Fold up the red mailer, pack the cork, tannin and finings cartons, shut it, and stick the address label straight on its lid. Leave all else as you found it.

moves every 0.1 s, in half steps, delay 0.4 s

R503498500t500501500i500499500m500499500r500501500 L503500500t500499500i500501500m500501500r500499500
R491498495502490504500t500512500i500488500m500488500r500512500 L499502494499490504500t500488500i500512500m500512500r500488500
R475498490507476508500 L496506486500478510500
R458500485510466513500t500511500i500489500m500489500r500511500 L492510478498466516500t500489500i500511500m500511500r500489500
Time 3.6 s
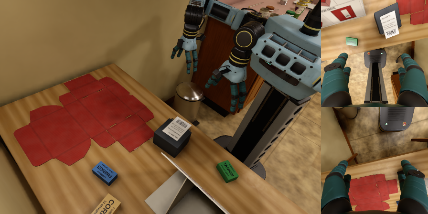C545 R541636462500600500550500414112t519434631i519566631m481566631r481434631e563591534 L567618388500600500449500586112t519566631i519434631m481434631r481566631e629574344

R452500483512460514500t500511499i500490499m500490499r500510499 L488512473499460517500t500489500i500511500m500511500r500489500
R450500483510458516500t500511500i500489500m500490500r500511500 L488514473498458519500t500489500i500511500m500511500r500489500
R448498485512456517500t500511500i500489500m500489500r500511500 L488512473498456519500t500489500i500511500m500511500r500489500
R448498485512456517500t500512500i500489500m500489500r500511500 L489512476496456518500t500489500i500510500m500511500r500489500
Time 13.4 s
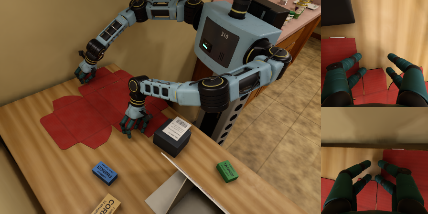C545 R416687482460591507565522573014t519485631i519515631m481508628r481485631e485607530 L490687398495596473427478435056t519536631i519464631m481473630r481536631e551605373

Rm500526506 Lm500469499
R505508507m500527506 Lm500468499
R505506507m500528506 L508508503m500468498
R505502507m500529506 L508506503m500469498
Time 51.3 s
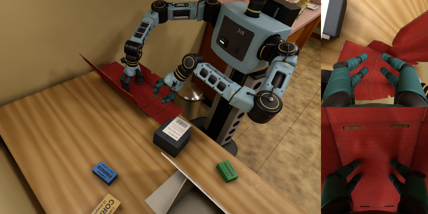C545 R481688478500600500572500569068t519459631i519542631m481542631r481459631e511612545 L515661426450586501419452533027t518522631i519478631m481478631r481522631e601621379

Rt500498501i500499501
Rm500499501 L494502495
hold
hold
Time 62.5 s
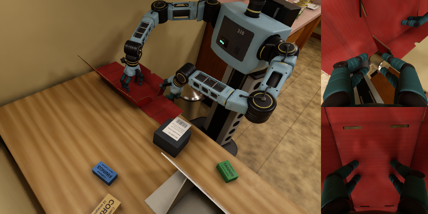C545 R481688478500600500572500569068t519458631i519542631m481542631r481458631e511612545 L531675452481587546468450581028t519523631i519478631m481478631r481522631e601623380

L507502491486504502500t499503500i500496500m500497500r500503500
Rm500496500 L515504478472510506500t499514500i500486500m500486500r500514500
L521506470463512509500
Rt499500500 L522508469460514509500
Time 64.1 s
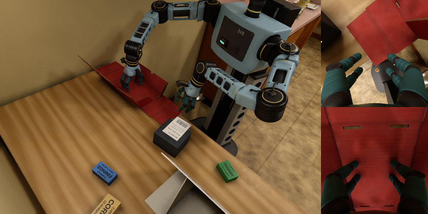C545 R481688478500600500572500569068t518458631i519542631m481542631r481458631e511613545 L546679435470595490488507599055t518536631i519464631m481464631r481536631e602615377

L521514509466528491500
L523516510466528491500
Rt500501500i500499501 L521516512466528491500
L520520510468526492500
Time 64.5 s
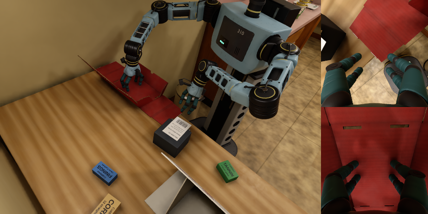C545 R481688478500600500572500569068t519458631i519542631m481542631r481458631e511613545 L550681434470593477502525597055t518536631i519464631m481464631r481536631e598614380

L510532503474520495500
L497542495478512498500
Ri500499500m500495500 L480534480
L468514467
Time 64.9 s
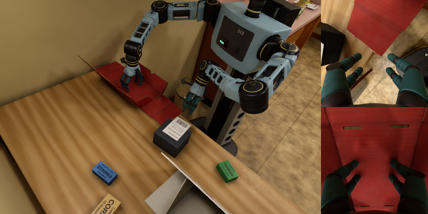C545 R481688478500600500572500569068t519458631i519542631m481542631r481458631e511613545 L554684436469588464520543588055t518536631i519464631m481464631r481536631e590615385

L466490463502502504500
L470472466508500509500
L482462478518496516500
L490460490525492523500
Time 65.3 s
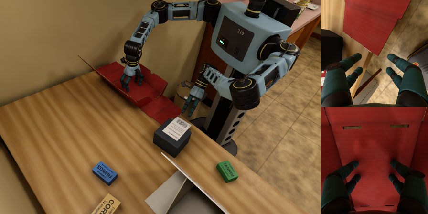C545 R481688478500600500572500569068t519458631i519542631m481542631r481458631e511613545 L554689435467583454528555579055t518536631i519464631m481464631r481536631e586617390

L497468498530488526500t501499500
L498476499533486526500t501497500
Rt499500501 L497482500535484523500
L499484502537482521500
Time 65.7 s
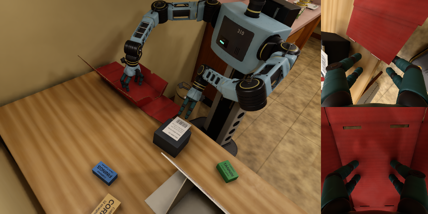C545 R481688478500600500572500569068t519458631i519542631m481542631r481458631e511613545 L549686429463583458526553581057t518537631i519464631m481464631r481536631e590613385

Ri500500501 L498484503538480520500t500496500
Rr500504500 L496486505538478517500
L495486506539478515500t500495499
Rm500496501 L494486508540478514500
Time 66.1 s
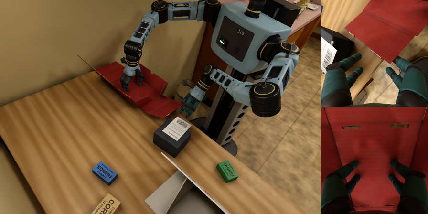C545 R481688478500600500573500569067t519458631i519541631m481542631r481457631e511613545 L548681429453584472511537592058t519538631i519464631m481464631r481536631e602612377

Rr500504500 L494484511540478511500t500495499
Rt500500499i500501501 L492482514539476508500t500496500
L489480517539476505500
Ri500502500m500498500 L489480517539474503500
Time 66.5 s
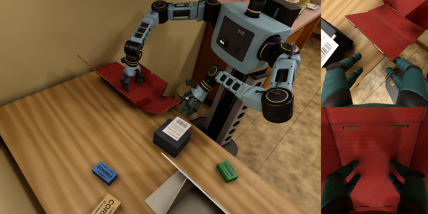C545 R481688478499600500573500569067t519458632i519541631m481541631r481458631e511613545 L548678431447583485496516599056t519537631i519464631m481464631r481536631e610613373

L487478520538474500500
Ri500503500r500502500 L484476523538474494500
Rm500499501 L482474526536474490500t501499500
Rm500500501r500502501 L481472528536472487500
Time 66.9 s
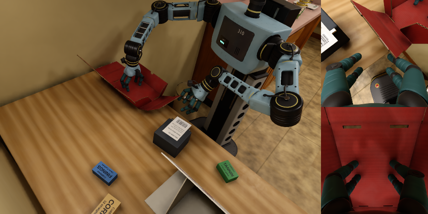C545 R481688478500600500573500569067t519458631i519541631m481540631r481459631e511613544 L547676433444583495484495599055t518535631i519464631m481464631r481536631e615614371

Rt500500501i500504501 L479470530532472482500t501501501e470490509
Rm500501501 L480470532527472478500t500502501e460488512
L477468535524472473500t500503500e449486516
Ri500504500 L475468539519474472500t500503500e441486523
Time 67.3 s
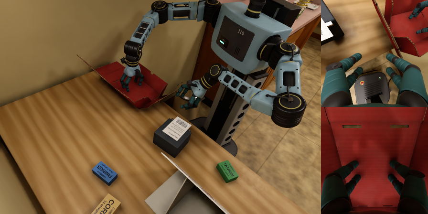C545 R481688478500600500573500569067t519458631i519541631m481540631r481459631e511613545 L544672437446584505469475592052t518533631i519464631m481464631r481536631e616614371

Rm500501500r500501500 L467466545515476474500t500503500
Rm500502500 L459466555509478479500
Ri500504500 L450470560505484484500
Ri500505500r500500501 L446478562500488487500t499502500
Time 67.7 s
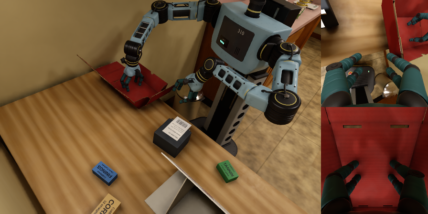C545 R481688478500600500573500569067t519458631i519541631m481540631r481459631e511612545 L541667442455588512451464579053t519534631i519464631m481464631r481536631e609612373

Rm500503501 L443490562497494490500
Rt500499500 L443500562493498492500
L444514558490500490500
Rr500499500 L451522553487500490500
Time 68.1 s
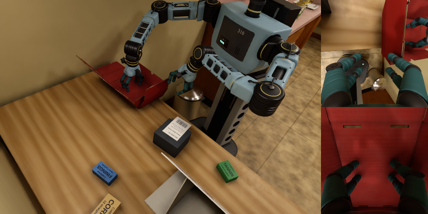C545 R481688478500600500573500569067t519458631i519541631m481540631r481459631e511612545 L535661450466593513436467569055t519536631i519464631m481464631r481536631e596610380

Rm500504500 L466520537489500491500
Ri500502500r500499500
Ri500501500m500505500
Lt501502500
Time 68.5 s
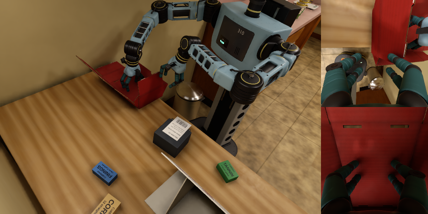C545 R481688478500600500573500569070t519458631i519544631m481540631r481459631e511612545 L525660460472596509432473568055t518536631i519464631m481464631r481536631e583609392

Rr500498500
Ri500500499m500506501 L504500495502500501500
Ri500499500 L526488470508500506500
Rt500500499m500507500 L554476441514500514500
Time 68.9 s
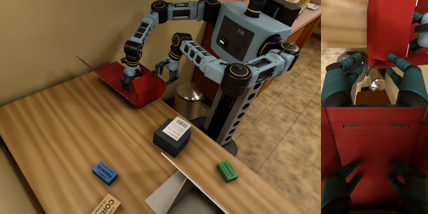C545 R481688478500600500572500569070t519458631i519544631m481540631r481459631e511612545 L521663465476597505431479569055t518536631i519464631m481464631r481536631e577609400

Ri500499500 L576474420516498512500t500502500
Ri500498500m500508500r500498500 L580480415516494505500
L566476422513484490500
Rt500500501 L550468433509476476500
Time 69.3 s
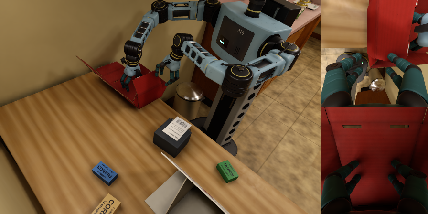C545 R481688478500600500572500569070t519458631i519544631m481540631r481459631e511612545 L522662464474596506431477569056t519536631i519464631m481464631r481536631e579609397

Ri500497501m500509501 L537458440508472468500t499500500
Rr500497501 L532458446507472465500t500499500
L521470463505480474500
Ri500496500m500510500
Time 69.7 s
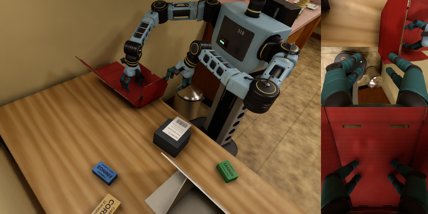C545 R481688478500600500572500569070t519458630i519544631m481540631r481459631e511613545 L535658450469594514430467563057t519537631i519464631m481464631r481536631e596610380

Ri500496500m500510500 Lt500499500
hold
Rm500510500
hold
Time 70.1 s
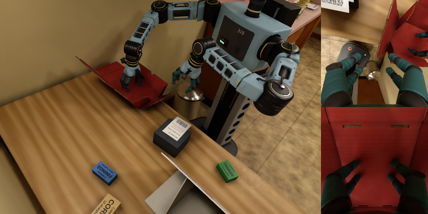C545 R481688478500600500572500569070t519458631i519544631m481540631r481458631e511612545 L542651440483597515416478550057t519537631i519464631m481464631r481536631e602606376

R502512504i500496500m500511500
R505506504
R515504494
R528504481 L500498500
R538504468t500503500i500496500m500497500r500504500
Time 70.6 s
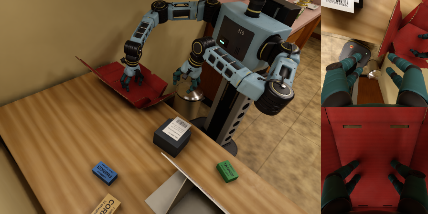C545 R481688478500600500572500569069t519458631i519543631m481541631r481458631e511612545 L542651439486598515415480549056t519536631i519464631m481464631r481536631e601606376

R544504463501498498500t500507500i500491500m500487501r500512500
R544504463t500511499i500484498m500479499r500519498
R543504465i500488499
R543504465t500502500i500498500r500507500
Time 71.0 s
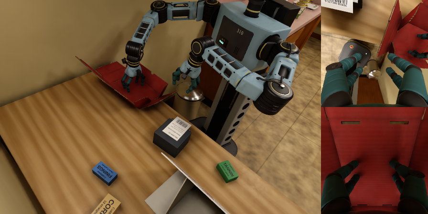C545 R483688476500600500572500569066t519458631i519540631m481551631r481456631e511612545 L541650440486598515415480549056t519536631i519464631m481464631r481536631e601606376

R543504465500498500500t500497501i500506501m500498500r500497501
R543504465t500494501i500508501m500503501r500493501
R543504465i500508501m500506501r500492501
R543504465t500496500i500506500m500506500r500493500
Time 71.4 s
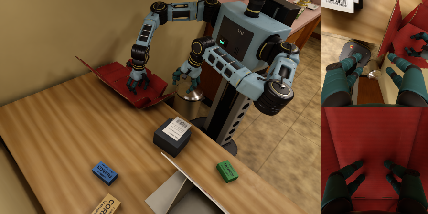C545 R490688470500600500572500570043t519468630i519527630m481534631r481471630e511613541 L542650439486598515415480549056t519536631i519464631m481464631r481536631e602606376

R540504465t500497500i500505500m500506500r500494500e502500468
R530504475i500504500 Le501496498
Rt500498500m500503500r500497500
Ri500502500 L502500501
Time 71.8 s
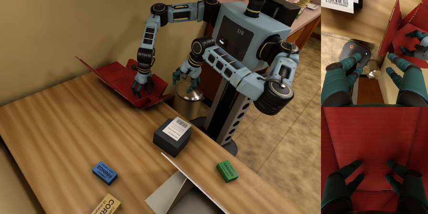C545 R497688464500600500571500570056t519463631i519535631m481534631r481466631e511613537 L542650439486598515415480549056t519536631i519464631m481464631r481536631e602606376

Ri500502500m500502500r500498500
hold
R500498503t500512500i500486500m500493500r500512500
R486466517t500520498i500473496m500480498r500525497
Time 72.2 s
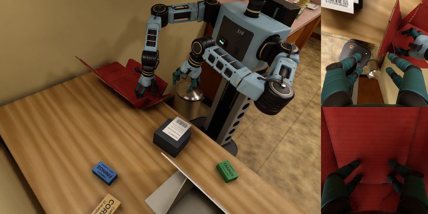C545 R501688460500600500571500570063t519460631i519539631m481539631r481461631e512613533 L542650439486598515415480549056t519536631i519464631m481464631r481536631e602605376

R468428531t500528494i500461489m500467492r500537490
R451398540500502500500t500527490i500461482m500462485r500539483
R443394544500504500500t500523491i500470484m500468485r500531484
R452408554498504503500t500493504i500512507m500507505r500490506
R472428567493504509500t500491506i500520510m500512507r500483509
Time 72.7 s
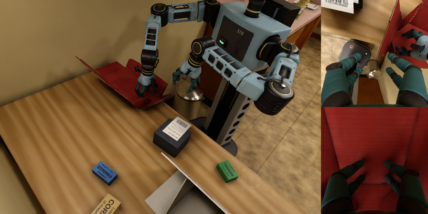C545 R499685461500600500571500570032t519474630i519522630m481528630r481476630e512612534 L542651439486598515415480549056t519536631i519464631m481464631r481536631e602605376

R505458591485502516500t500491505m500512506
R531482609480502522500
R550496621477500525500
R559504623475500526500
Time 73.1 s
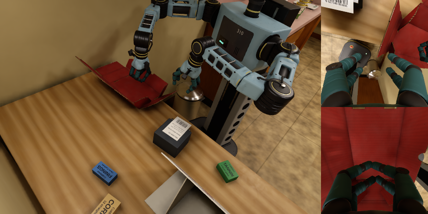C545 R490668469499600499573502569001t519487627i519504625m481510626r481494625e511605542 L542651439486598515415480549056t519536631i519464631m481464631r481536631e602605376

R558508617476500524500
R550516601478500521500
R527532559486500514500
R504548518
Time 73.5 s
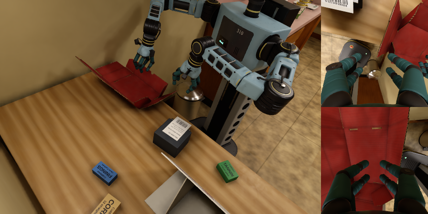C545 R494665488484598486572521567023t519480631i519519631m481520631r481481631e516603566 L542650440486598515415480549056t519536631i519464631m481464631r481536631e602605376

R486562489
R479564478
R487544484
R496522492
